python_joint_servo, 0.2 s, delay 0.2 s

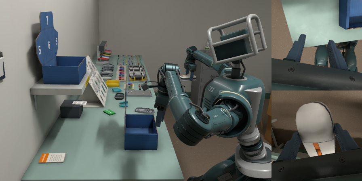R joints 129 91 -109 64 -112 98 -64, 319 -747 136, 5 -26 -96, -54 80 -25, 69. L joints 123 72 -88 135 115 -102 66, 299 259 192, 14 0 -99, 1 -100 0, 45. Torso joints 268. Base. Camera 83 1217 627, 30 -90 -30, -95 -32 2
right.servo_j([2.257, 1.580, -1.907, 1.110, -1.951, 1.707, -1.123])
right.gripper.move(0.069)
left.servo_j([2.149, 1.254, -1.531, 2.353, 1.999, -1.788, 1.158])
left.gripper.move(0.045)
torso.move(0.268)
base.move(0.000, 0.000, 0.000)

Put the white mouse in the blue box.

right.servo_j([2.260, 1.603, -1.894, 1.177, -1.952, 1.725, -1.122])
right.gripper.move(0.065)
left.servo_j([2.135, 1.267, -1.539, 2.334, 1.960, -1.789, 1.133])
